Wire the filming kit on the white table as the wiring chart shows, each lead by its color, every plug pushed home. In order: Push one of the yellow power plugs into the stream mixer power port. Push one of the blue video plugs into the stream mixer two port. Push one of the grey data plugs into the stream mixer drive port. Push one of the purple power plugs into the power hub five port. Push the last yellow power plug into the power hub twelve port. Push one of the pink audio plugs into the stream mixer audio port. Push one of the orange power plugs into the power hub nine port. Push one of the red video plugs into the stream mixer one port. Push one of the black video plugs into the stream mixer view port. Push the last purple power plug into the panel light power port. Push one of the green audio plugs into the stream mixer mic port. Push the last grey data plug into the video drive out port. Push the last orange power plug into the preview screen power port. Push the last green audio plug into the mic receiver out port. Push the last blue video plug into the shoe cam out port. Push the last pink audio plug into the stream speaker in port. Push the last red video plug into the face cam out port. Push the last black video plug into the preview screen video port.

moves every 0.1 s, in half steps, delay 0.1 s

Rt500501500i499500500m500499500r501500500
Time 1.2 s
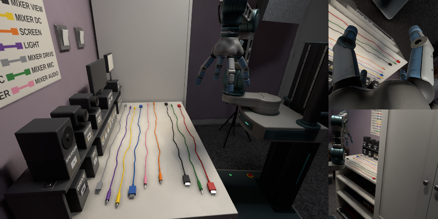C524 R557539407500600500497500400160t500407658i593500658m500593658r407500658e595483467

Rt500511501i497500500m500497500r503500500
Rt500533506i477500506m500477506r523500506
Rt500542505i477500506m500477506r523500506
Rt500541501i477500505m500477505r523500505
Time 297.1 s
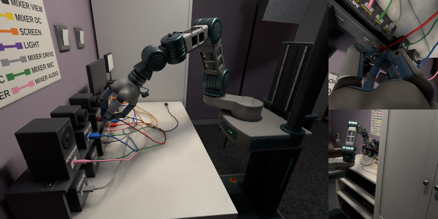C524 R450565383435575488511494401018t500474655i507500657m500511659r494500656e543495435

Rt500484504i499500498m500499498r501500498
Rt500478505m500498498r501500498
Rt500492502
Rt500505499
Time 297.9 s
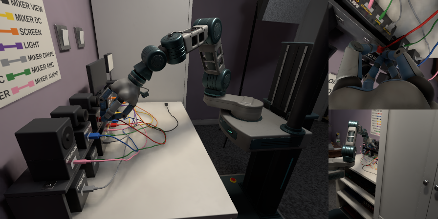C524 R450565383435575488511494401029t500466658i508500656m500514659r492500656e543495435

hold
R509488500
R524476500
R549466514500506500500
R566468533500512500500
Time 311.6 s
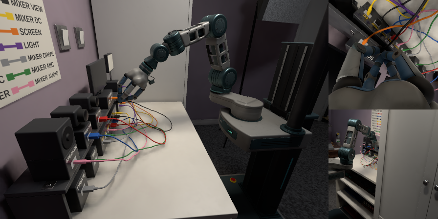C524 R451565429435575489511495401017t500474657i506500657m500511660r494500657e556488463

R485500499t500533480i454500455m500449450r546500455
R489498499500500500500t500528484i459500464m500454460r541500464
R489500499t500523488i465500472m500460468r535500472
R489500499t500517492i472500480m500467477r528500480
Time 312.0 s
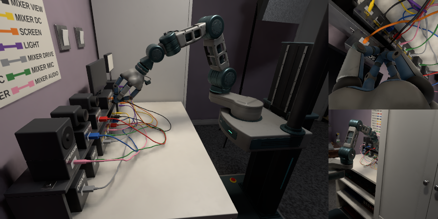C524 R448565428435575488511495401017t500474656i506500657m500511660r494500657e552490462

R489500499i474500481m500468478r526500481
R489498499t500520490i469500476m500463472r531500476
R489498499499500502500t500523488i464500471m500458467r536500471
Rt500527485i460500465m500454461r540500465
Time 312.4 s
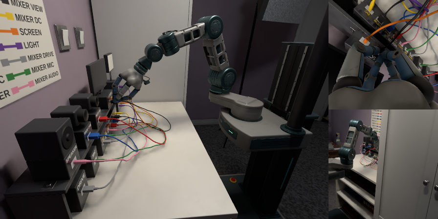C524 R447565428436576489511495401018t500474656i507500657m500511660r494500658e551490461

Rt500530482i457500460m500451455r543500460
Rt500533479i454500454m500448449r546500454
Rt500534478i452500451m500447446r547500451
R489500499
R486500498
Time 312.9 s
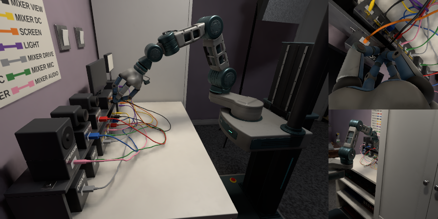C524 R447565428435576489511494401017t500474656i506500657m500511660r494500657e551490461

R483500499
R481498498
R479498497
R477498498
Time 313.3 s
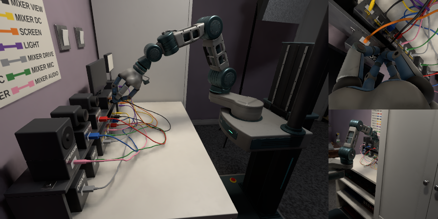C524 R446565428436576489511494401017t500474656i506500657m500511660r494500657e550490461

R478500499
hold
R489500499
R497500501
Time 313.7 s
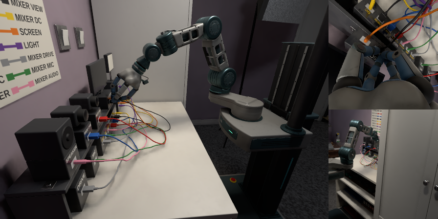C524 R445565428436576489510494401017t500474656i506500657m500511660r494500657e549491461

R502502501
hold
hold
Rt500517491i467500473m500461469r533500473
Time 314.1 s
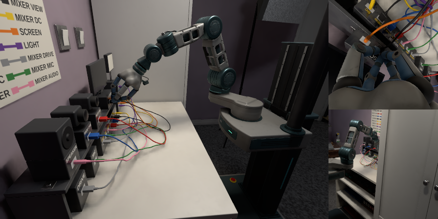C524 R445565428435575489511494401017t500474656i506500657m500511660r494500657e550490461

Rt500491500i499500497m500499497r500500497
Rt500487499
Rt500484500m500498497
Rt500496501m500496498r503500498
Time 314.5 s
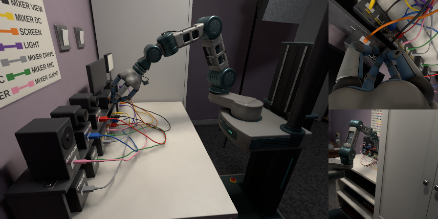C524 R445565428435575488511494401026t500469656i508500656m500514660r492500657e550490461

Rt500504502
hold
Rt500504501
hold
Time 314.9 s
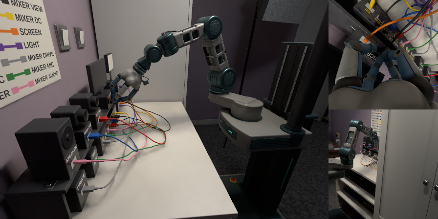C524 R445565428435575488511494401029t500466657i508500656m500514659r492500656e550490461

hold
hold
R509488500t500502500i522500502m500517498r478500502
R521476499500502500500
R547464500497504501500i519500501r481500501
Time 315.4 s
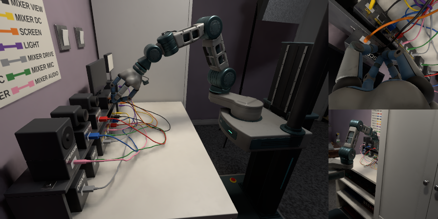C524 R446564428435575488511494401029t500468658i511500656m500516659r489500656e551490461

R571460500493506501500
R574466497486512507500m500502500
R566476491479518508500
R559484488476522509500
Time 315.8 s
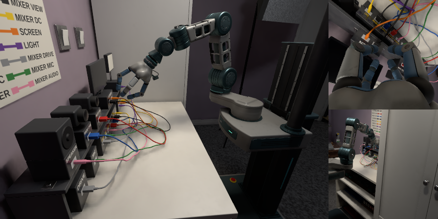C524 R458556428432572488506489401042t500469658i530500657m500530657r470500657e563486466

R556484489476522509500
R557486487476522509500
R555486486476522509500
R555486486475522510500
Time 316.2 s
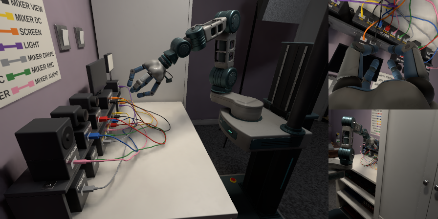C524 R471553425425565487492471405042t500469658i530500657m500530658r470500657e574483471

R555486486475522510500
R555486486476522509500e524498511
R553486485476522509500
R554484488476522509500
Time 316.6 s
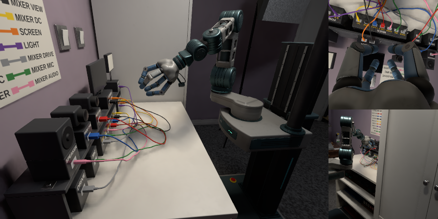C524 R482549422419557488480453414042t500469658i530500657m500530658r470500657e580483474

R550486488476520509500
R530492492484514506500
R511498496
hold
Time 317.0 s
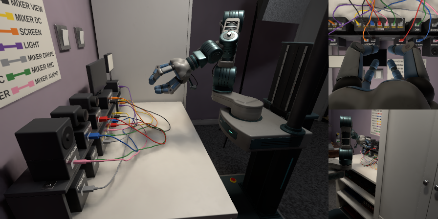C524 R492546420414550491472438426042t500469658i530500657m500530658r470500657e582483475

hold
hold
hold
R500500500
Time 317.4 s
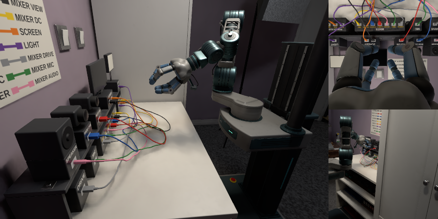C524 R492546420414550491472438426042t500469658i530500657m500530658r470500657e582483474

hold
hold
hold
hold
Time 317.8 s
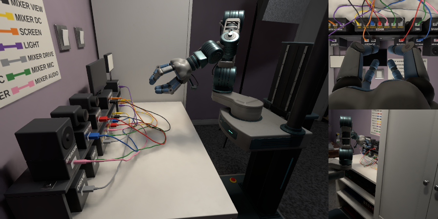C524 R492546420414550491472439426042t500469658i530500657m500530658r470500657e582483474

hold
hold
hold
hold
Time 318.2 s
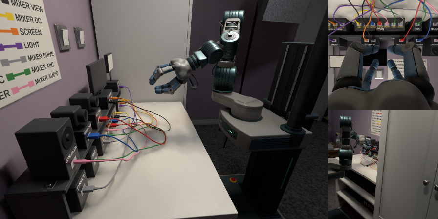C524 R492546420414550491472439426042t500469658i530500657m500530658r470500657e582483474

done
